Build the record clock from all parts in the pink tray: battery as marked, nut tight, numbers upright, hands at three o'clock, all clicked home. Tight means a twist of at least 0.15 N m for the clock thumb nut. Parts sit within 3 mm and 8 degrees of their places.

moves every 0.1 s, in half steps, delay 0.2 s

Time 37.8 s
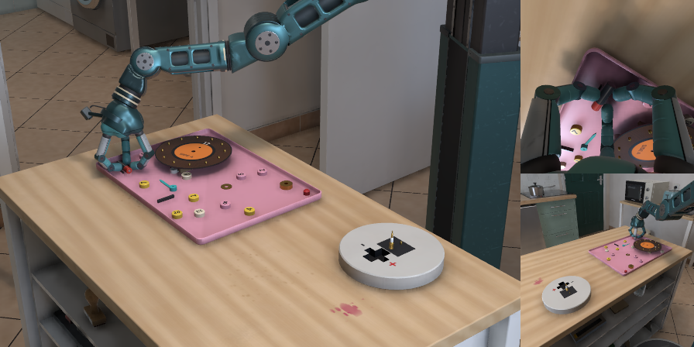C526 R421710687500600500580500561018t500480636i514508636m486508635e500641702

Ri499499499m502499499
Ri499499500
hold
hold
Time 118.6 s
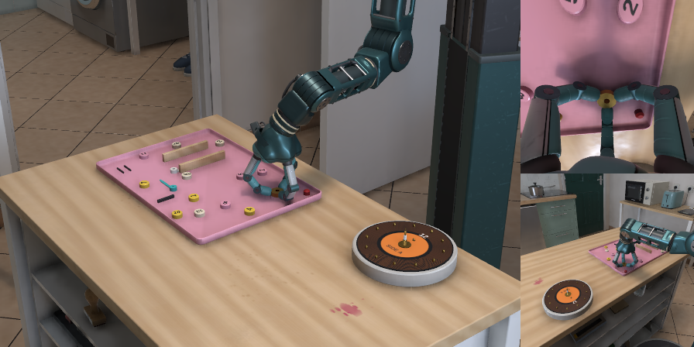C526 R505711653500600500600500498023t500480636i517510635m483510636e566648702

hold
hold
Rt500503499m504497497
hold
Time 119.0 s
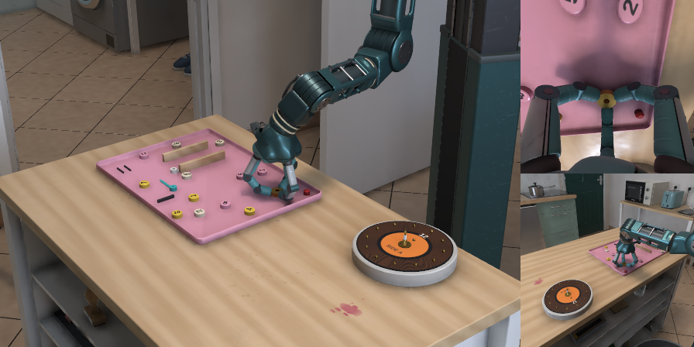C526 R505711653500600500600500498023t500480635i517510635m483510636e566648702

Rm505497497
Rt500503498i496497497
R500496500i495497497
R500490500
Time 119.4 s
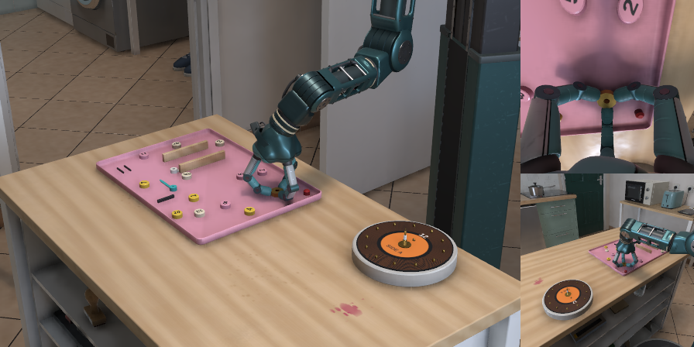C526 R505711653500600500600500498023t500480636i517510635m483510636e566648702

R500474500500498500500m505496497
R500450500500492500500i495496497m505496497
R512428487500480500500i495496497
R534416463500464500500i495496497m506496496
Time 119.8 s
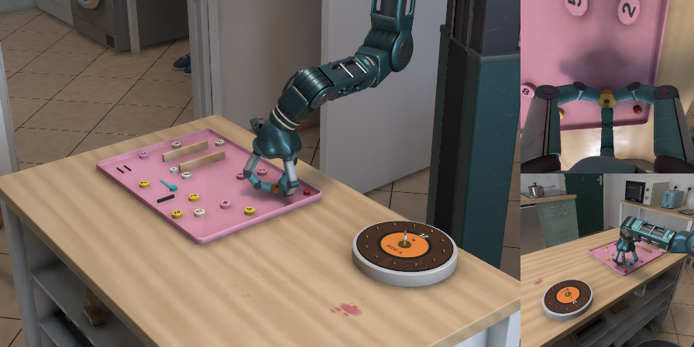C526 R505706653500600500600500501023t500480635i517510635m483510636e566648702

R556430437500452500500t500504498i494496497m506496496
R574462416500448500500i495496497m506496496
R585490404501448498500i495496497m506496496
R589500399500450497500
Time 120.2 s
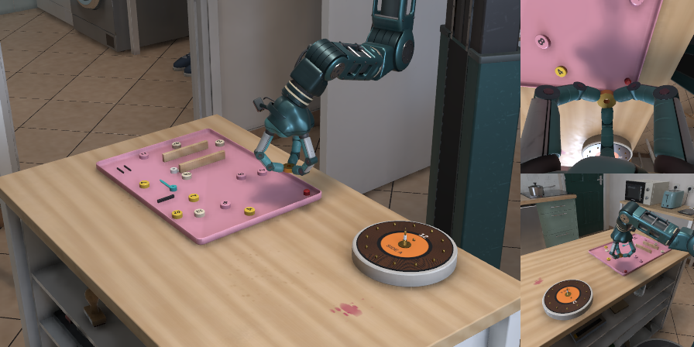C526 R515693642499600500595501530023t500480635i517510635m483510636e567648701

R589502399500450497500
R589502402498450499500
R589500402498450499500i495496496m506495496
R589500402498450499500
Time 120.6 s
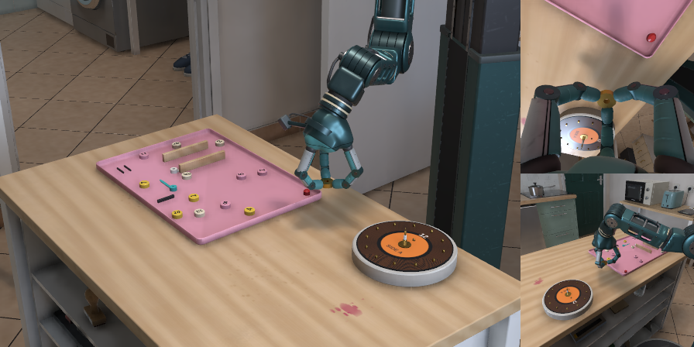C526 R533693622499600501579500562023t500480635i517510635m483510636e567647694

R589500399498448499500i495496496m506495496
R588502401498448499500i495496496m506495496
R580504408498454499500i495496496m506495496
R568512424498460499500i495495497m506495496
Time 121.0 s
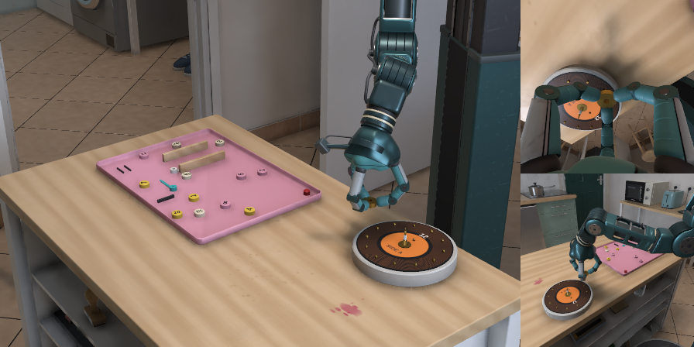C526 R551693601499600501551500586023t500480635i517510635m483510636e568644681

R547514450500472497500i495495497m506495496
R522510477i495495497m506495496
R504502495498498499500i495495496m506495496
Ri495495496m506495496
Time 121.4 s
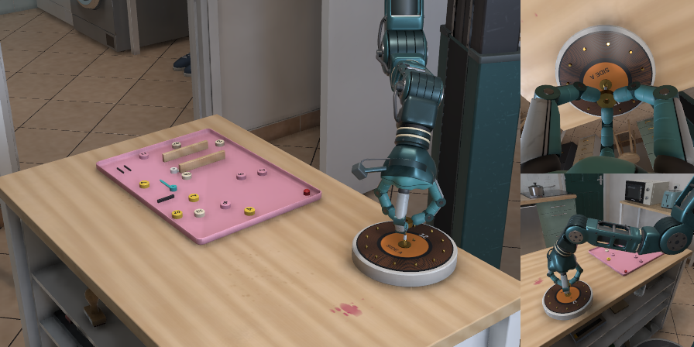C526 R562695590500600501533499595023t500480635i517510635m483510636e570641672

Ri495495496m506495496
Ri495495496m506495496
R498502499i495495496m506495496
R498506499i495495496m506495496
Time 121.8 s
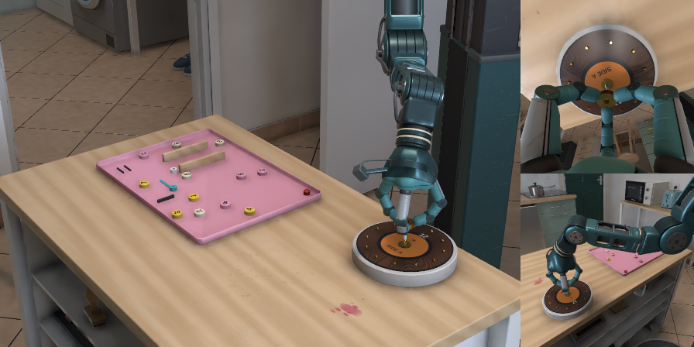C526 R562695590500600500533500594023t500480635i517510635m483510636e570641673

R497510500i495495496m506495496
R499514502i495495496m506495496
R499518502i495495496m506495496
R500520500i495495496m505495496
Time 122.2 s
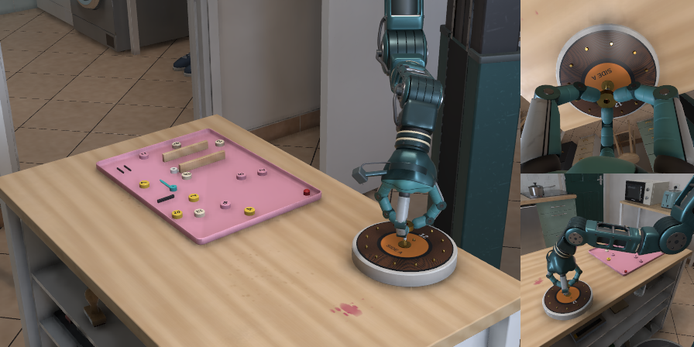C526 R561697590500600500533500594023t500480635i517510635m483510636e570641673

R500520500i495495496m505495496
R500518500i495495496m505495496
R500516500i495495496m505495496
R500514500i495495496m505495496
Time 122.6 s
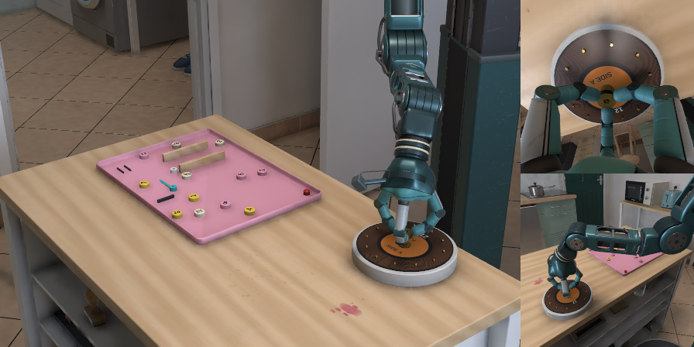C526 R561700590500600500533500594023t500480635i517510635m483510636e570641673

R500514500i495495496m505495496
R500512500i495495497m505495497
R500512500500506500500i495495497m505495497
R500510500500540500500i495495497m505495498
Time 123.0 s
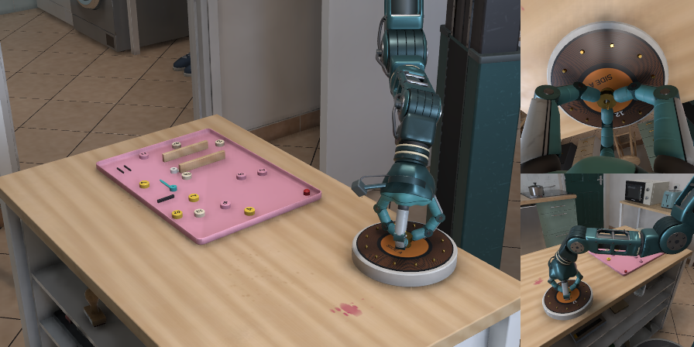C526 R561703590500600500533500594022t500480635i517510634m484509634e570641672

R500502500500578500500i495495497m505495497
R500502500500604500500i495495497m505495497
R500502497500616500500i495495497m505495497
R500502497500620500500i495495497m505495497
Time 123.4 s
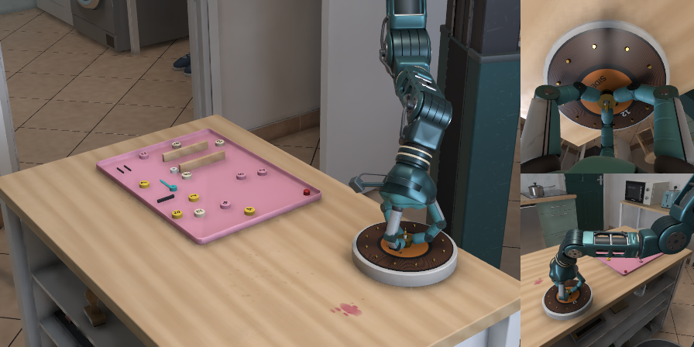C526 R562704590500600500571500571022t500480635i516510635m483510635e572639668

R498502499502620501500i495495497m505495497
R498502499502608501500i495495497m505495497
R498502499502590501500i495495497m505495497
R498502499501580498500i495495497m505495497
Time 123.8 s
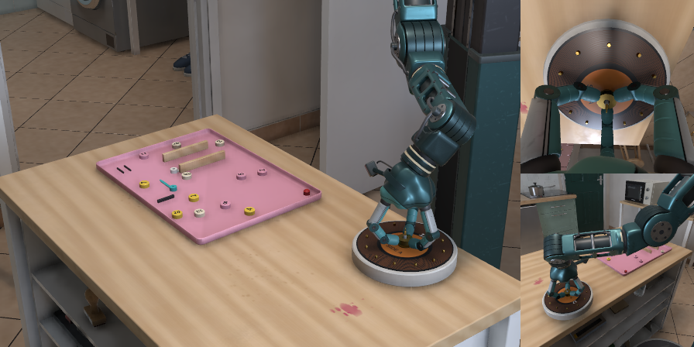C526 R562704590500600500600500497022t500480635i517510635m483510635e575629653

R497502500501560498500i495495497m505495497
R497500500501532498500i495495497m504495497
Ri495495497m504495497
Ri495495497m504495497
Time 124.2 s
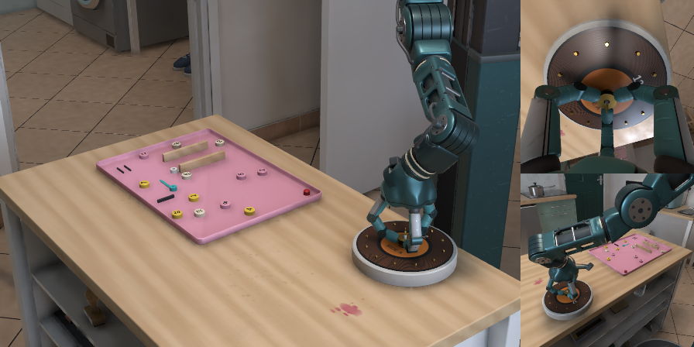C526 R562704590500600500590500457022t500480635i517510635m484509635e574618642

Ri495495497m504495497
Rt500502499i497497498m502497498
Rt500500499i499500500m501500500
Rt500499500i501500500m499500500
Rt500498500i501501500m499501500
Rt500498500i502501500m498501500
Rt500497500i502501500m498501500
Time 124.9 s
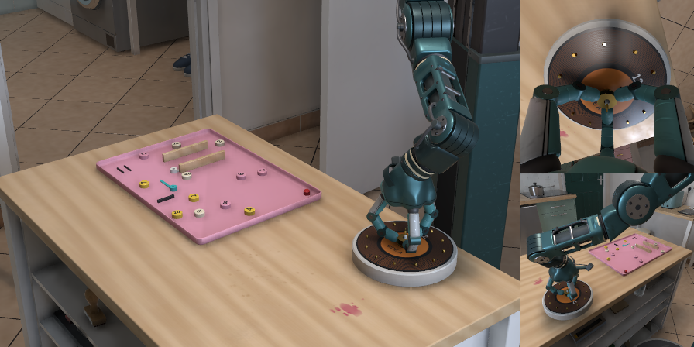C526 R561704590500600500590500457025t500479635i518510635m483510635e574618642

Rt500497500i503502500m497502500
hold
hold
Rt500499501
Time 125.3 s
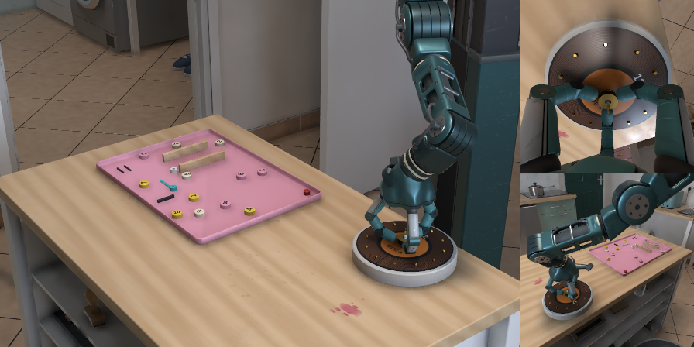C526 R561704590500600500590500457031t500476635i521512635m480512635e574618642

R502498501t500499501i501500501m499501501
R502492501t500499501
R500488500500482500500
R500484500500450500500
R500484503500424500500
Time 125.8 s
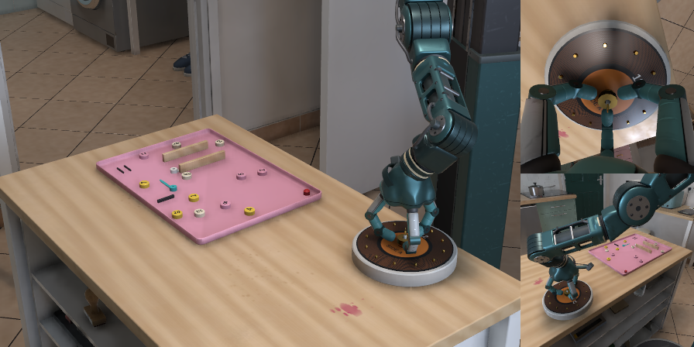C526 R561703590500600500590500457034t500474636i522513636m478512636e574619643

R500482503500406500500
R500480500500392500500
R500478500499382502500
R497476500497380500500
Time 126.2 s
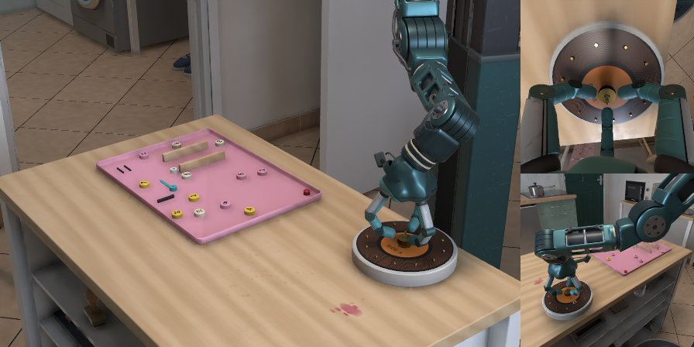C526 R562700590501600500600499502035t500474636i522513636m478513636e575630655

R499482502500380500500
R497490500500382500500
R497498500499412502500
R496500499497458500500
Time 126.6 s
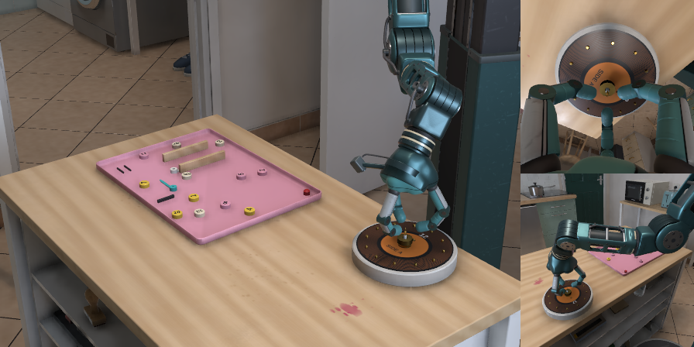C526 R562696590500600501566499576035t500474636i522513636m478513636e572639669

hold
hold
hold
hold
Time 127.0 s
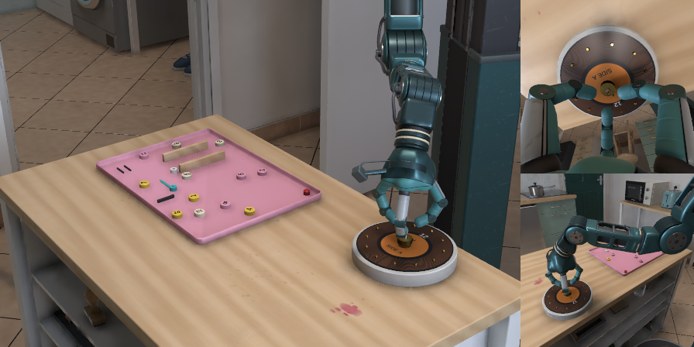C526 R561695590500600500531500595035t500474636i522513636m478513636e570641673

hold
R500502503
hold
R502500501
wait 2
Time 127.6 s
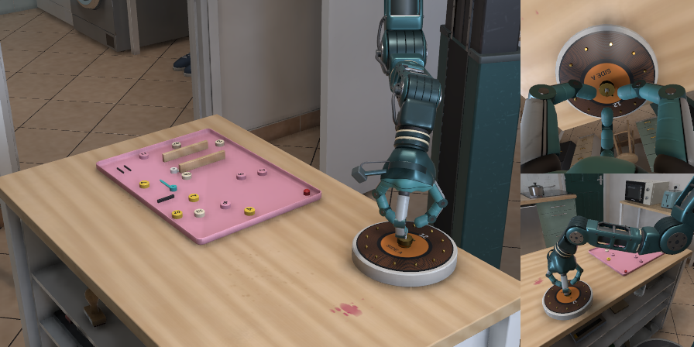C526 R561696590500600500532500595035t500474636i522513636m478513636e570641673

Rt500499501i501501501m499501501
Rt500492507i507504507m492504507
Rt500474516i523513516m476514516
Rt500457516i537521516m463521516
Rt500457508i541524508m459524508
Rt500468500i529517500m471517500
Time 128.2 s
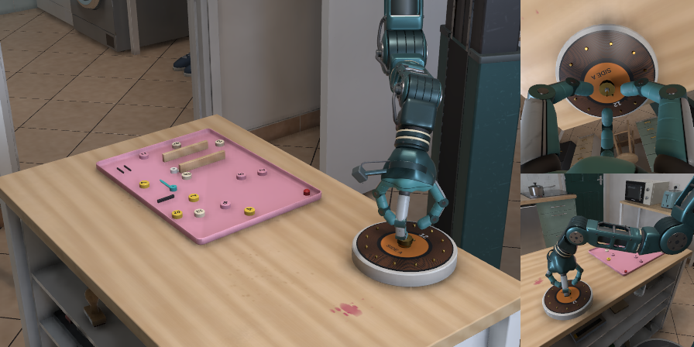C526 R561696590500600500532500595055t500464645i531518645m469518645e570641673

hold
hold
hold
Rt500499500
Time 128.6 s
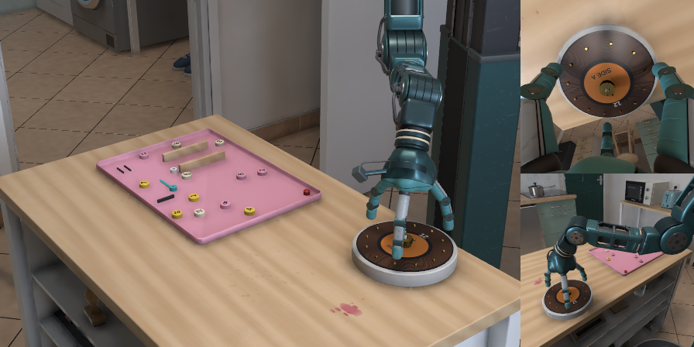C526 R561696590500600500532500595148t500417653i572541653m428542653e570641673

Rt500507500i493496500m506496500
Rt500520504i483490504m517490504
Rt500543506i471483505m529483505
Rt500543503i471483502m529483503
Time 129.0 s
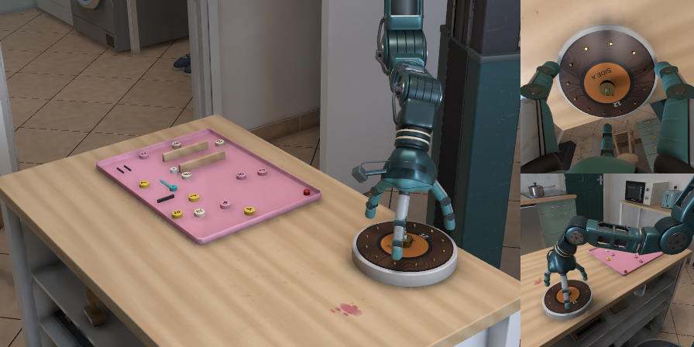C526 R561696590500600500532500595142t500421653i568539653m431540653e570641673

Rt500543498i472484500m528484500
Rt500532493i475486498m525485498
Rt500519495i479488497m522487497
Ri481489496m519489496
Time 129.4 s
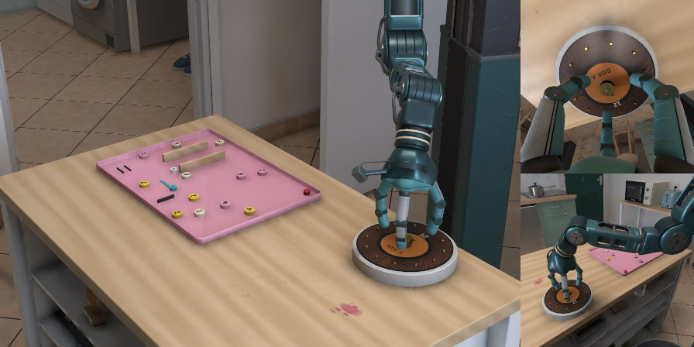C526 R561696590500600500532500595064t500467657i538522656m461522657e570641673

Rt500501500i488493497
hold
hold
hold
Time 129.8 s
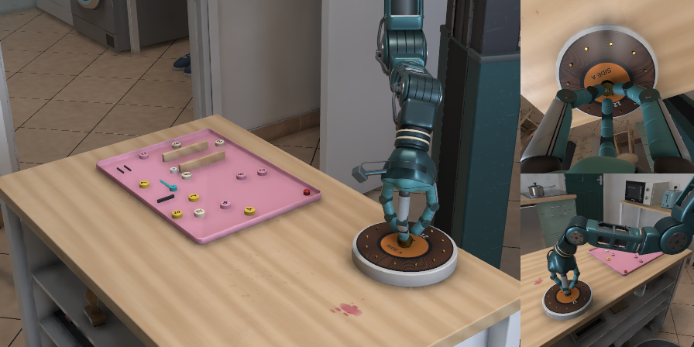C526 R561696590500600500532500595014t500486653i514508653m486508653e570641673

hold
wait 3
R500510500500544500500
R501520498501590498500
R502518497500616500500
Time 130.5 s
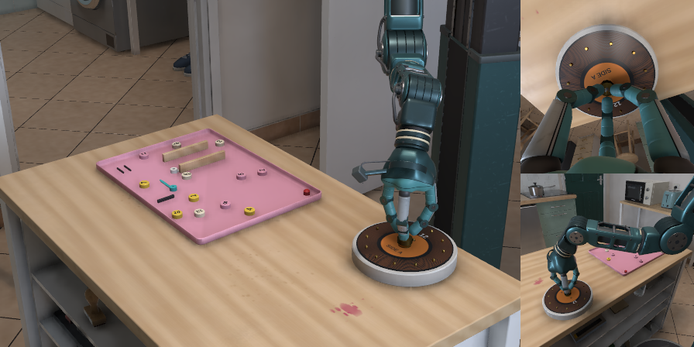C526 R561696590500600500541500591012t500486653i512507652m487507652e570641672

R500514497502622501500
R500512497502626501500
R500512497502628501500m499501502
R500508497503628500500i498499500
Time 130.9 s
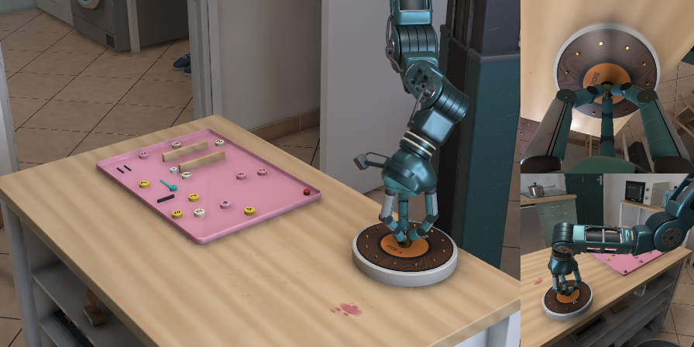C526 R562697590501600499595500531012t500486653i513508653m489506651e574635661

R498500499503620500500
R497494500503550500500m497502503
R498488499502462501500i498499499
R500490503501400498500i497498498m499501500
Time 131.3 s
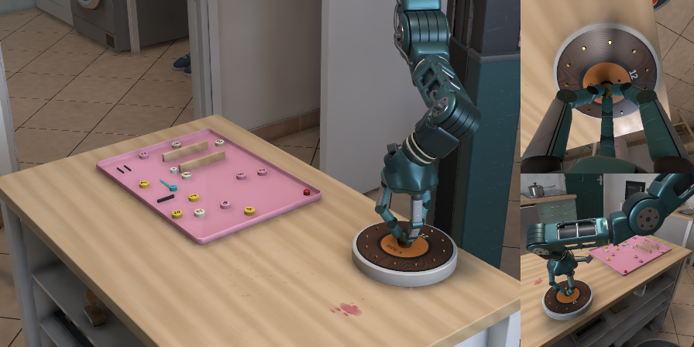C526 R561697590500600500592500461013t500486653i514508654m488507653e574624647

R499490504500380500500m501500499
R498498506500374500500i499500500
R499500502500374500500
R498506499500376500500
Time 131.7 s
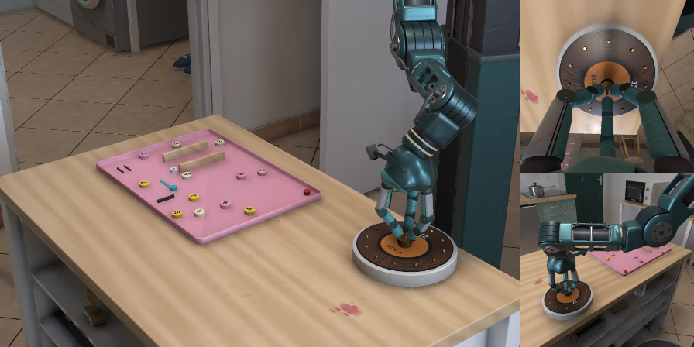C526 R562695590500600501593499537012t500486653i511507652m488507653e574635662

R500512500498380499500i501500500
R499514502497424500500
R499514502497512500500
R500516503500584500500
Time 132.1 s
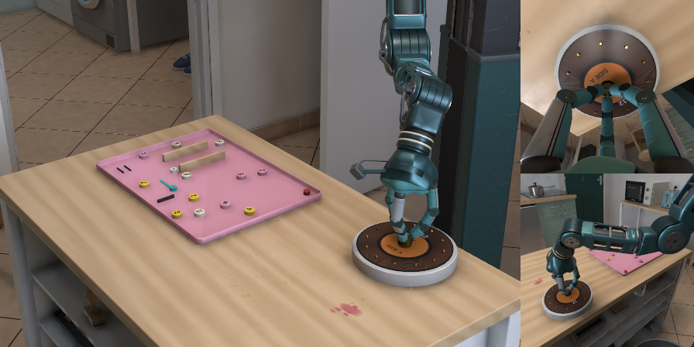C526 R561697590500600500542500591012t500486653i512507653m488507653e570641672

R500516500503618500500
R500516500503626500500
R500514500503630500500
R500512500502630501500
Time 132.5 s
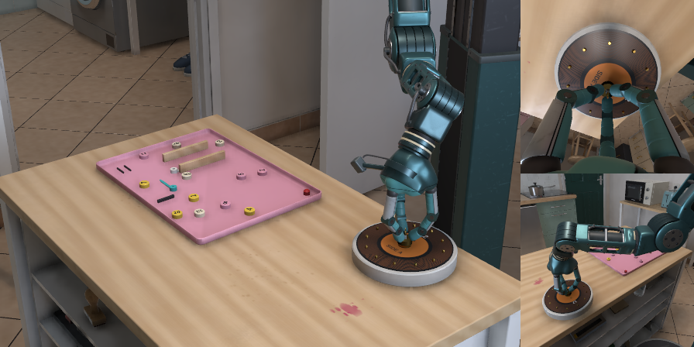C526 R561697590501600500590499544012t500486653i512507652m488507652e573636663

R500506500502630501500
R499498502503602502500m498501501
R499492502503518502500i501501502
R500488503502434501500
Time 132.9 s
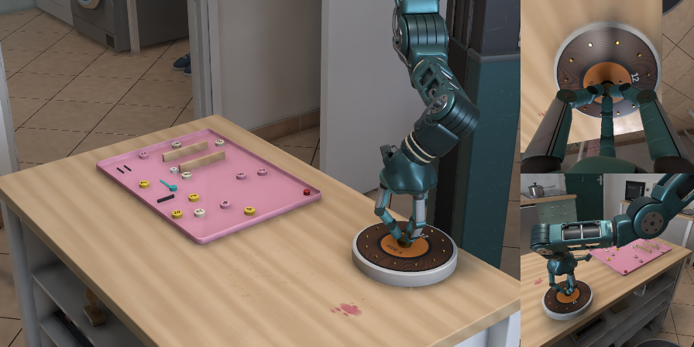C526 R561697590501600499595499469010t500486653i511506651m489506652e574627651

R501490506500390500500
R498492506500378500500i500500499
R498498503499374502500
R497502500499374502500
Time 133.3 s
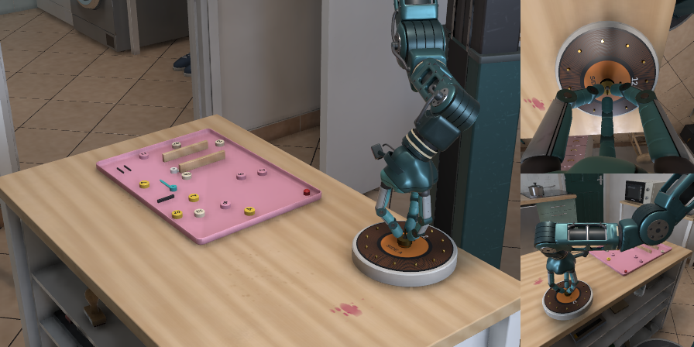C526 R562695590501600500597499524012t500486653i512507653m487507652e574634660

R498508499499378502500
R498512499500388500500
R499516502500458500500
R499516502499544502500
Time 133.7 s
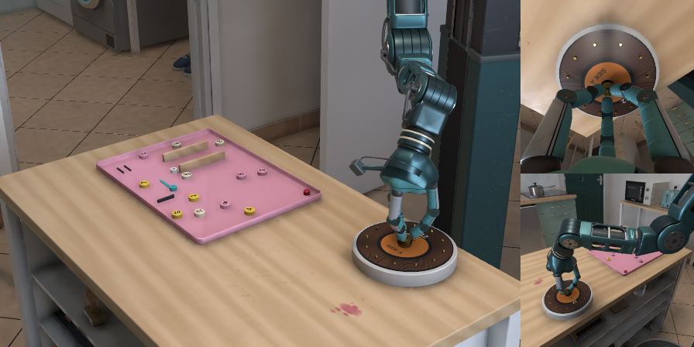C526 R562697590500600501546499589012t500486653i512507652m487507653e571640671

R500514503500602500500m501500500
R500514500502622501500i500500501
R500514500502628501500
R500514500502630501500
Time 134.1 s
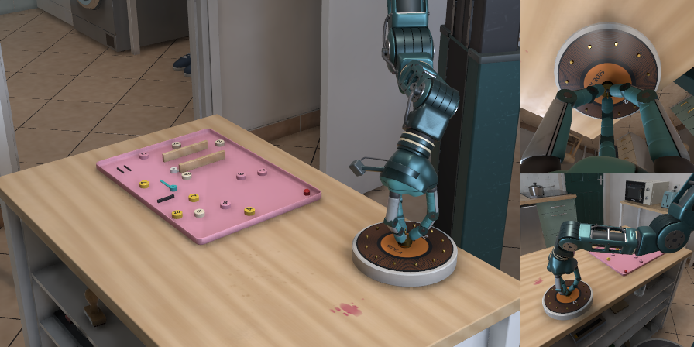C526 R561697590501600499577500564011t500486653i512507651m488507652e572639668

R500510500502630501500m499501502
R500504500502630501500i501500502
R500496500503570502500t500501499
R499490502503480502500i502501502
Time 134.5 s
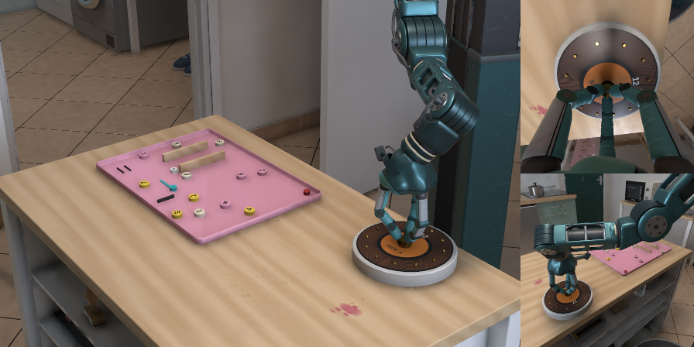C526 R561697590501600499595499470010t500485653i511506652m489506652e574625649

R500488503502410501500
R500490507500384500500i501500500m500500499
R498494506499376502500i500500499
R498500503499374502500
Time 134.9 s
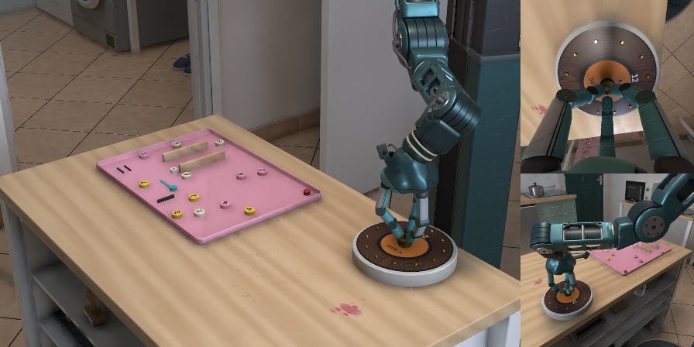C526 R562695590501600500599499511012t500487652i512507653m488507653e574632657

R497504500500376500500t500499501
R498510499500380500500
R497514498497410500500
R497516500499492502500
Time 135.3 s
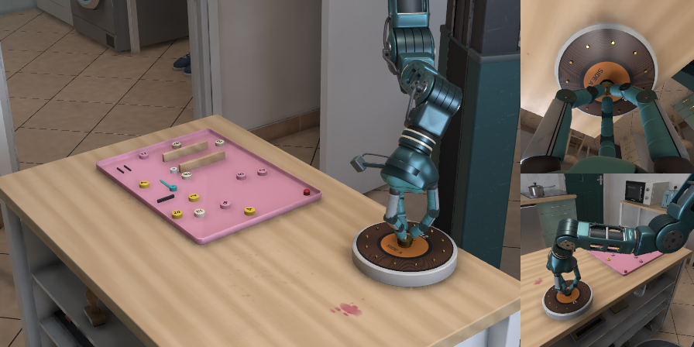C526 R562696590501600501564499577012t500486652i512507652m488507652e572639668

R500514503500570500500
R502514501502612501500
R500514500502626501500
R500514500502630501500
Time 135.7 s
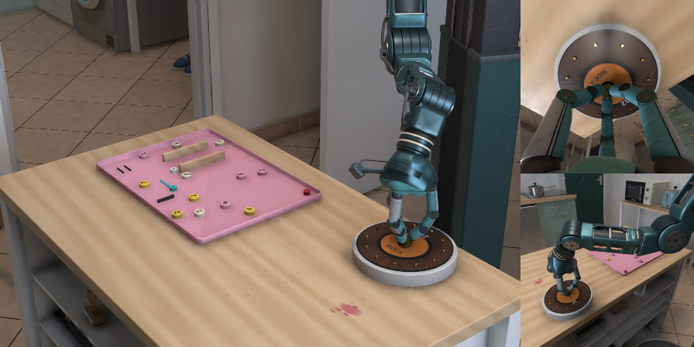C526 R561697590501600500575500566011t500486653i511506651m488507651e572638667

R500512500502630501500i501501502m499501502
R500506500502630501500
R500500500502614501500t500501499m498501502
R499494502503536502500i503502502
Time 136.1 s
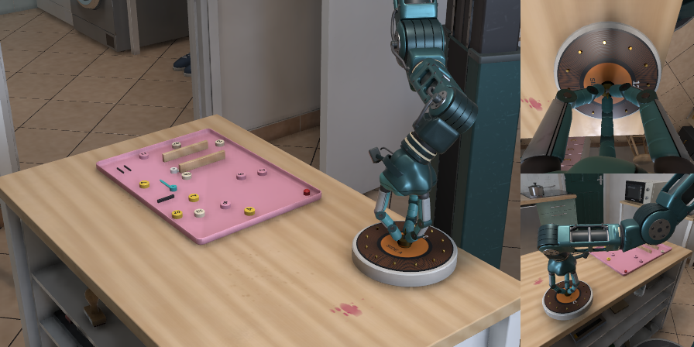C526 R561697590501600499599499483010t500485653i511506651m490506652e574628652

R499488502502448501500i503502502m497502502
R501488506502394501500
R498492506499380502500i500500499m500500499
R498498506499376502500
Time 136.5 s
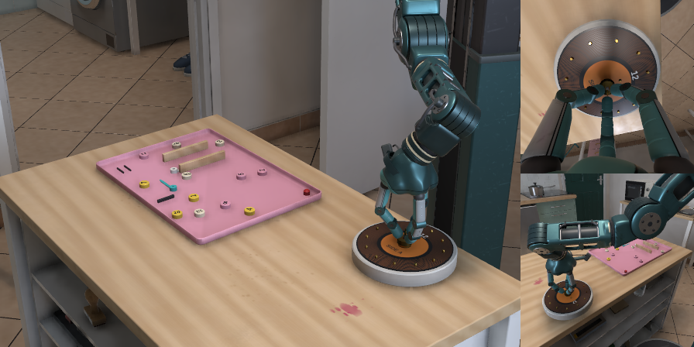C526 R562696589501600500600499498013t500487652i513508653m487507653e575630655

R499502502500374500500
R498506499500376500500t500499501
R497512498499382502500
R497514500499440502500
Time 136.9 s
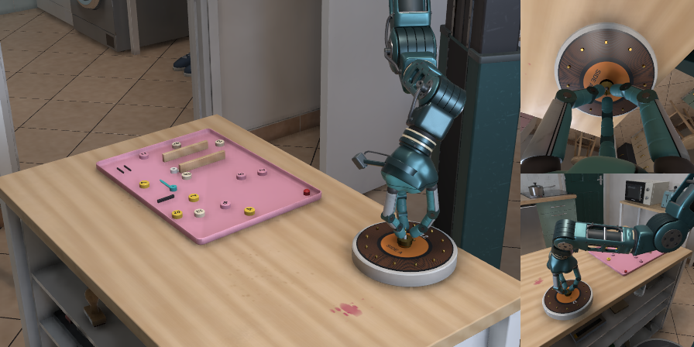C526 R562696590501600501565499576012t500486652i512507652m488507652e572639669

R499514502499528502500
R500514503500594500500
R500514500500622500500i500500501m500500501
R500514500502628501500
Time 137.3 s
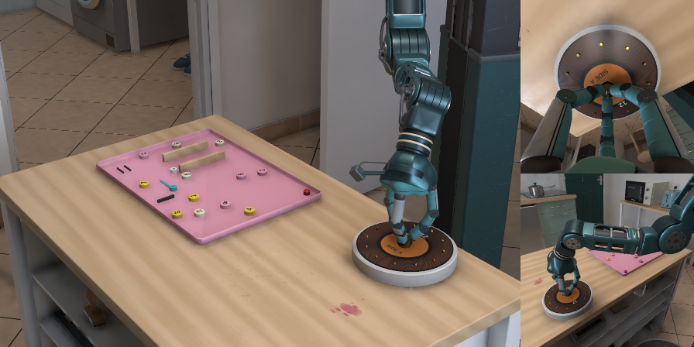C526 R561697590500600500566500575011t500486653i512507651m488507651e572639669

R500514500502630501500
R500512500502630501500i500500502
R500508500502630501500m498501502
R500504500503606502500i501501502
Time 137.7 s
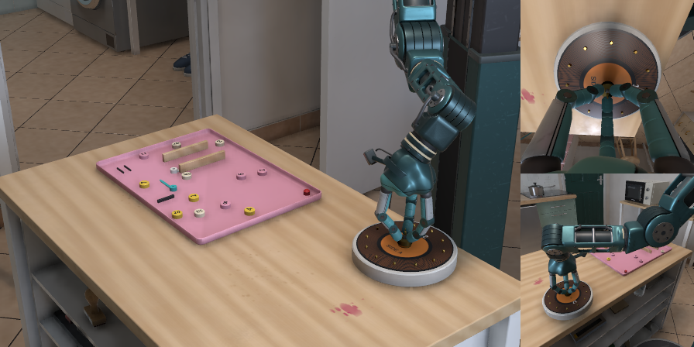C526 R561697590501600499600499496011t500485653i511507651m489506651e575630654

R499504502503560502500i502501502
R499504502502522501500
Rm497502502
Ri503502502
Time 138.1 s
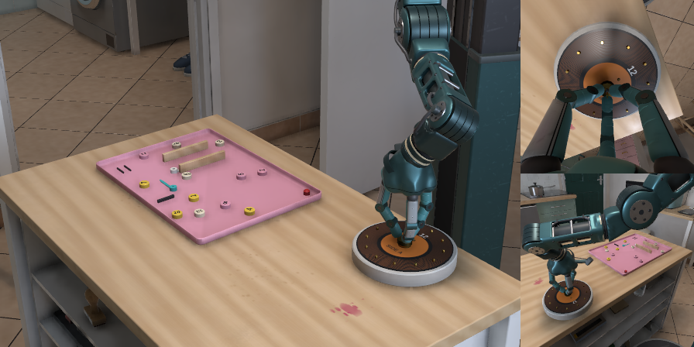C526 R561697590500600500587500451010t500485653i511506652m489506652e574621644

R500502500502482501500
R500494500502444501500
R502488501500410500500m496502502
R500488503499390502500m499501500
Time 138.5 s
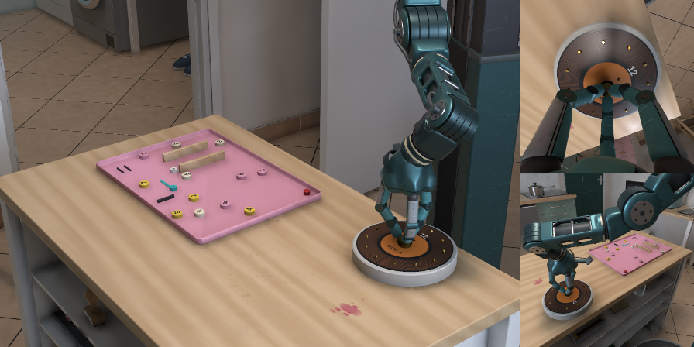C526 R561697590501600500591499458011t500485653i511507653m488507653e574621645

R499494504499380502500i499500499m501499499
R498498506499374502500
R498500503499374502500
R497506500499378502500
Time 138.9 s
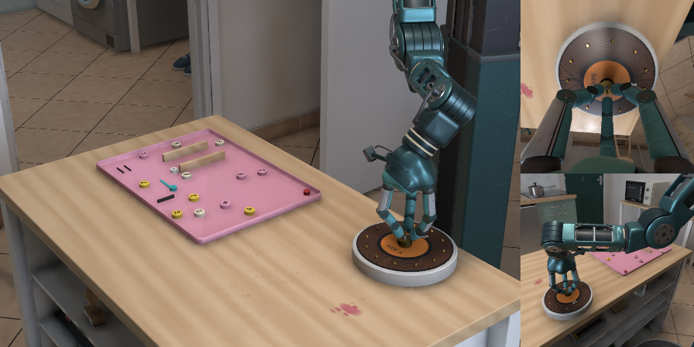C526 R562695590501600500589499545013t500485653i513507653m487507653e574636664

R498514499499388502500
R498516499500458500500
R497516500500544500500
R500514500500602500500
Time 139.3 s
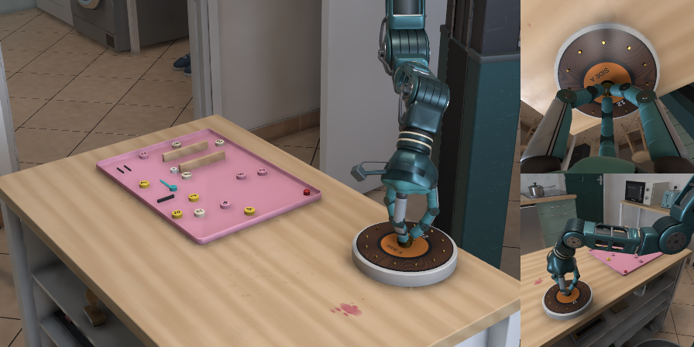C526 R561697590500600500542500591013t500485653i512507652m487508653e570641672

R502514501500622500500m502499499
R501512498502628501500
R501512498502630501500
R501508498502630501500m502499499
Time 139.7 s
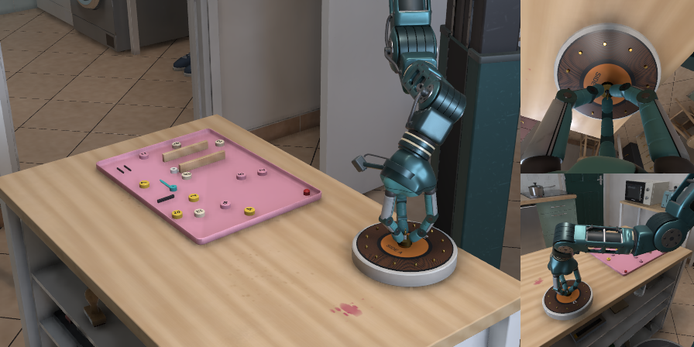C526 R561697590501600500593499536013t500485653i512507651m487508653e574635662

R501502498502630501500m502499499
R500494500502572501500i502501502m502499499
R500488500502480501500t500501499m502499499
R500488503502410501500i501500501m501500500
